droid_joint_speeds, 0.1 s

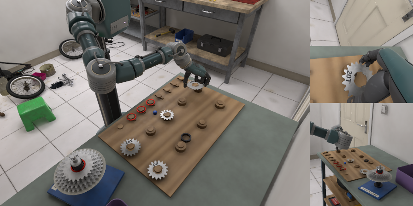R joints 67 34 -81 106 49 -59 37, 534 31 62, 1 0 -100, 77 63 1, 80, tips 15 -1 125, 24 94 126, 6 94 125, -10 41 59, -22 41 53. Torso joints 714. Base. Camera 815 -720 653, -42 61 -67, 84 55 -4

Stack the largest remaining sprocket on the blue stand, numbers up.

[0.01, 0.67, 0.09, 0.34, 0.37, 0.19, -0.43, 0.32, 0.000, 0.000, 0.000, 0.000, 0.000, 0.000, 0.000, 0.000, 0.000, 0.000, 0.000, 0.000, 0.000, 0.000, 0.000, 0.009, 0.000, 0.000, 0.00]
